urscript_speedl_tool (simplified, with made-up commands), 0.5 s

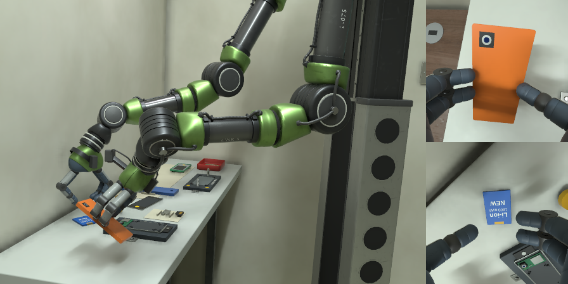R -322 356 1062, -3 100 -2, 71 4 70, 41, tips 0 -30 129, 12 29 131, -12 29 131. L -212 317 841, -57 82 -7, 15 19 97, 45, tips 0 30 128, 12 -32 132, -12 -32 132. Base. Camera 410, 1 17 99, 100 -5 0

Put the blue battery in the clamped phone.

right: speedl(in_tool([0.001, -0.001, 0.001, -0.01, 0.00, 0.01]), a=5)
right: rq_move(172)
right: set_thumb([0.000, 0.000, 0.000])
right: set_index([0.000, 0.000, 0.000])
right: set_middle([0.000, 0.000, 0.000])
left: speedl(in_tool([0.000, 0.000, 0.000, 0.00, 0.00, 0.00]), a=5)
left: rq_move(196)
left: set_thumb([0.000, 0.000, 0.000])
left: set_index([0.000, 0.000, 0.000])
left: set_middle([0.000, 0.000, 0.000])
set_base([0.000, 0.000, 0.000])
